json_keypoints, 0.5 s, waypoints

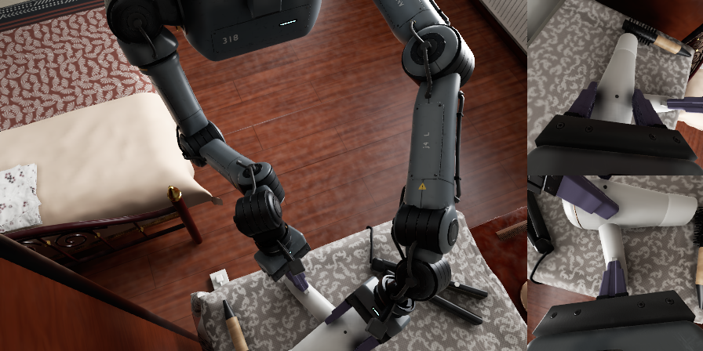R 592 -105 1297, 55 22 -81, 37 -93 0, 0. L 714 -65 1322, 17 -59 -79, -96 -28 0, 63. Base. Camera 725 -226 2148, -41 14 -90, 35 94 -1
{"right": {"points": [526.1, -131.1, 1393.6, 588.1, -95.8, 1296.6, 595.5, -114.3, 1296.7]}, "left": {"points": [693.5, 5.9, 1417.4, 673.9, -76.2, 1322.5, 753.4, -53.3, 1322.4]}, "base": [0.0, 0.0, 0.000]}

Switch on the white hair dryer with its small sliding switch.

{"right": {"points": [544.4, -123.7, 1397.5, 606.4, -88.3, 1300.5, 613.9, -106.9, 1300.6]}, "left": {"points": [693.1, 5.0, 1415.4, 676.4, -76.2, 1320.5, 750.2, -55.0, 1320.5]}, "base": [-0.1, 0.0, 0.000]}
